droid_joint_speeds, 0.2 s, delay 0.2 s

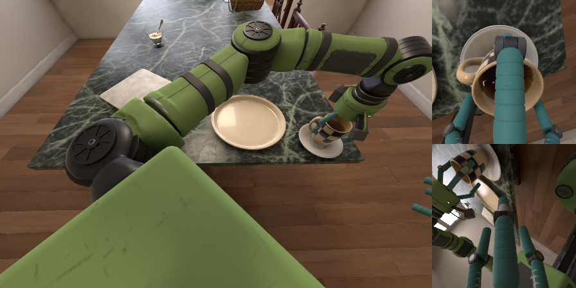R joints 80 82 -69 115 -51 64 -138, 428 -213 167, 19 75 -64, -16 -62 -77, 52. L joints 98 4 -95 63 94 -84 110, 568 -29 77, 13 -4 -99, 77 -63 13, 102. Torso joints 523. Camera 99 47 457, 37 36 -86, 69 -72 0

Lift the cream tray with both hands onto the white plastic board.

[0.00, 0.00, 0.00, 0.00, -0.01, 0.00, 0.01, 0.49, 0.25, 0.25, 0.07, 0.22, 0.23, -0.14, -0.01, 0.00, 0.001]
